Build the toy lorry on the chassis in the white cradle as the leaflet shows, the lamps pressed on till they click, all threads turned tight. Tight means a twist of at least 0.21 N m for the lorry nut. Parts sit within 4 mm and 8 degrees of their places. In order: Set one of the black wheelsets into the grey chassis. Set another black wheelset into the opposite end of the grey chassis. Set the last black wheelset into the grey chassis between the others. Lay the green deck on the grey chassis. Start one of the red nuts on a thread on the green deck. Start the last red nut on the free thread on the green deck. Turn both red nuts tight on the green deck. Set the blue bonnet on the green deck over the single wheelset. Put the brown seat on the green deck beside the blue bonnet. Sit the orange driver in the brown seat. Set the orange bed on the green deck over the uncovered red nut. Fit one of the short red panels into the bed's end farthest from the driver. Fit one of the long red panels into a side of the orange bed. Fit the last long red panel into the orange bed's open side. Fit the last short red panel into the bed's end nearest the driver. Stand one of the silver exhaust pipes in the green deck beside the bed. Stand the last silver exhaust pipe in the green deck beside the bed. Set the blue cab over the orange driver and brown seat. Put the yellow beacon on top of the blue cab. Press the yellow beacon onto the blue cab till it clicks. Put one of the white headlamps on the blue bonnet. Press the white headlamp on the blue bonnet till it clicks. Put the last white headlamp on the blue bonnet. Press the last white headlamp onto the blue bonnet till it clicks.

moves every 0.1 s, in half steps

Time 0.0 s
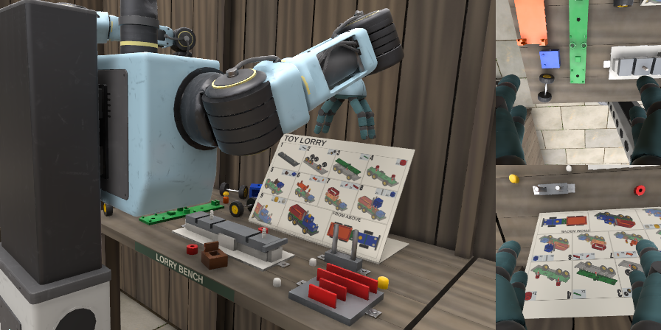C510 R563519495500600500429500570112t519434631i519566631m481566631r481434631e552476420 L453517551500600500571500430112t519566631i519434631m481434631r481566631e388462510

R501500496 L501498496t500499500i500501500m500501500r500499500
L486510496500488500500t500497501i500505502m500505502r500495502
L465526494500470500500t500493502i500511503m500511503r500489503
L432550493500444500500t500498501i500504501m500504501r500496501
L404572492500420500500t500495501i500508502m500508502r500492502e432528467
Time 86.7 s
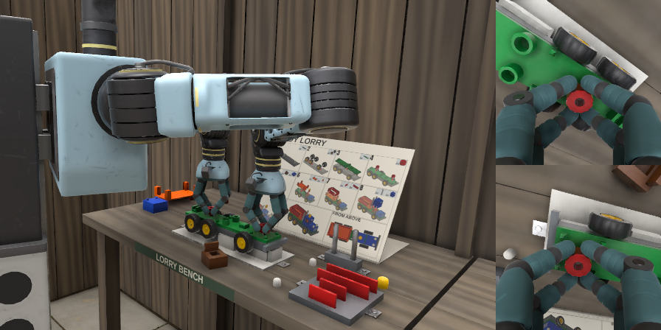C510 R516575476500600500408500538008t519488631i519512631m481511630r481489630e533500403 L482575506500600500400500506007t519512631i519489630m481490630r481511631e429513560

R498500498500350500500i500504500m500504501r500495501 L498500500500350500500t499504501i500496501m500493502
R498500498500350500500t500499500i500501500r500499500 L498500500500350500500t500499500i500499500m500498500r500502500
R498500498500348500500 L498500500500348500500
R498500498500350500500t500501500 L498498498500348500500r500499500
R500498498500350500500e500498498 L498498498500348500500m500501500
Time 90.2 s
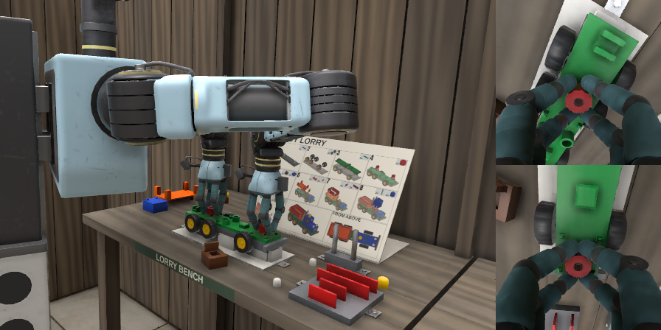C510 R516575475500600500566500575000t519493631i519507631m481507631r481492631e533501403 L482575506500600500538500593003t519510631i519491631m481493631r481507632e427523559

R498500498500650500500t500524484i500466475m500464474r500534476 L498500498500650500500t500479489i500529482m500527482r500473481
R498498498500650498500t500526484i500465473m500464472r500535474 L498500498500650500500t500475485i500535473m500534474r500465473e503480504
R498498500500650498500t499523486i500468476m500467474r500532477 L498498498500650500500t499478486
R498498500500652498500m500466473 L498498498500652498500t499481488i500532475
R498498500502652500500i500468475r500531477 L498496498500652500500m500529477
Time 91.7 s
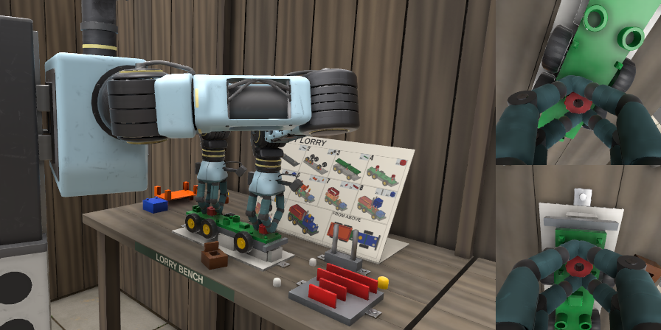C510 R516575475500600500431500428000t520497629i519503630m481506632r481499628e533501403 L482576506500600500459500409000t519499626i519493631m481499627r481507631e429515560

R498500500500650500500e500498502 L498498498500652500500t499484490r500465472
R498498498500652500500m500462470 L500498498500652500500r500464472
R498498498500652500500 L500498498500652500500
R498498498500652500500 L500498498500650500500
R498500500500650500500e500498502 L500498498500650500500
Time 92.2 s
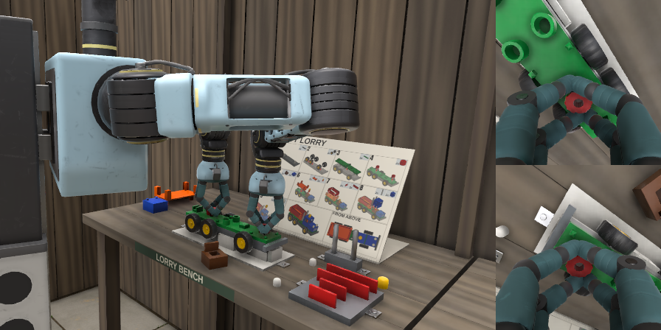C510 R516575475500600500403500525000t520497629i519503630m481507632r481500627e533501403 L482576506500600500400500491000t519499626i519492632m481501626r481507631e429513560

R498498500500644500500 L498498498500644500500
R498498500500604500500 L498498498500604500500
L498498498500560500500
hold
Lt499486492i500534475m500523483r500465474
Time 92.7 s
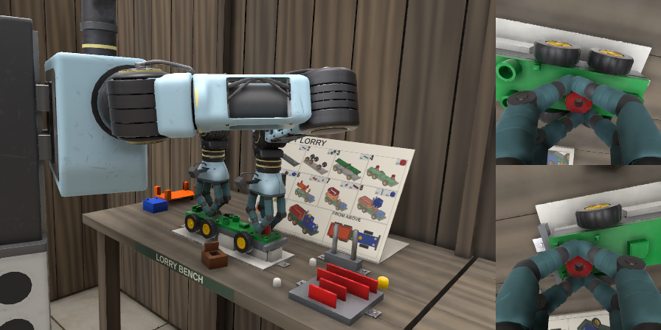C510 R516575475500600500439500579000t520497629i519504630m481508633r481500627e533500403 L482576506500600500416500555000t519499626i519492632m481501626r481508632e429511561

R498498500500502500500 Lt499485491i500535474m500525482r500464473
Lt499484490i500537472m500526480r500463471
Ri500466473
hold
R498498500500490498500t499520487i500470476m500464472r500525481 L500498498500490500500t499487492i500534475m500523483r500466474
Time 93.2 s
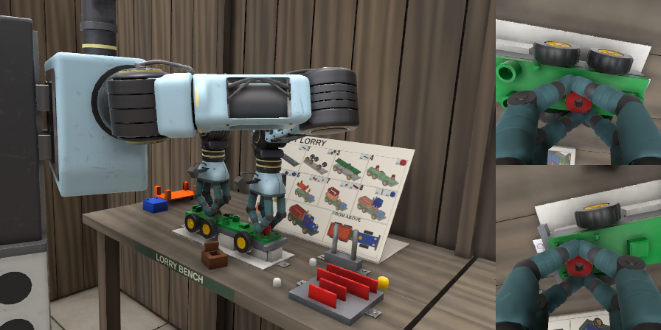C510 R516575475500600500440500580000t520497629i519504630m481508633r481500627e533500403 L482576506500600500417500555000t519499626i519492632m481501626r481508632e429511560

R498498500500476498500t499508495i500484489m500479486r500511493 L500498498500476500500t499497498i500520487m500509494r500480487
R498498500500446500500t499494501i500503499m500499497r500493502 L500496498500446500500t499511503i500501497m500492503r500499497
R498498500500406500500t499489502i500511501m500508499r500486504 L498498498500408500500t499515505i500494500m500485505r500506500
R498498498500376500500t499489502r500486503 L498498500500376500500t499514504i500491501m500485505r500507500
R498498498500358500500t499491502i500511502m500510501r500487503 L498498500500358500500t499511503i500491502m500486504r500508501e500508498
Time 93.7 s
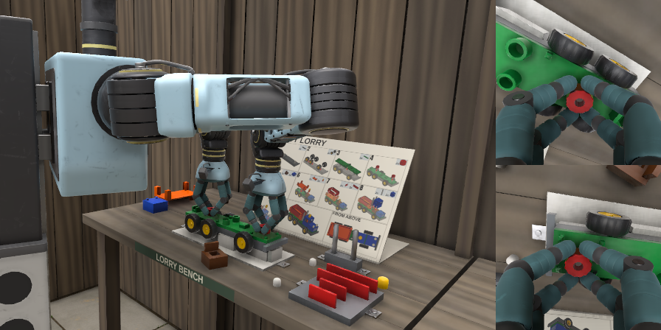C510 R516575475500600500412500547007t519488631i519511630m481511631r481490630e533501404 L482576506500600500401500515007t519512630i519489630m481490630r481511631e429513560

R498500498500352500500t500496500m500504500r500494501e500500498 L498498500500352500500t500504501i500496501m500493502r500504501
R498500498500350500500t500499500i500501500m500501500r500498500 L498498498500350500500t500500501m500498500r500501500
R498498498500350500500t500501500i500499500r500501500 L498500498500350500500t500498500m500501500
R498498498500348500500 L498500498502350500500
R498498498500348500500e500498500 L498500500502348500500
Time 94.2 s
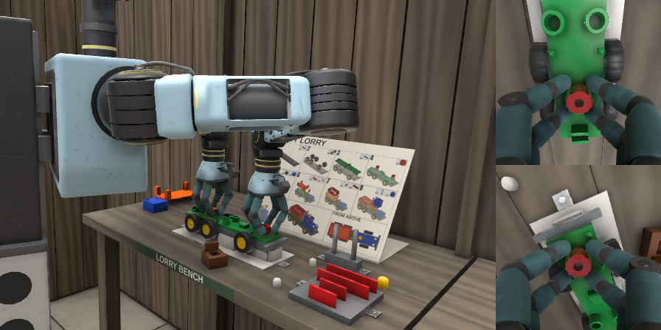C510 R516575475500600500415500447014t519485631i519515631m481515631r481485631e533501403 L482576506500600500438500422014t518515631i519485631m481485631r481515631e429515560

R498500498500348500500 L498500500500348500500
R498500498500350500500 L498498498500348500500
R498500500500350500500 L498498498500350500500e500504500
R500498500500350500500 L498498498500350500500
R500498498500350500500 L500498498500350500500
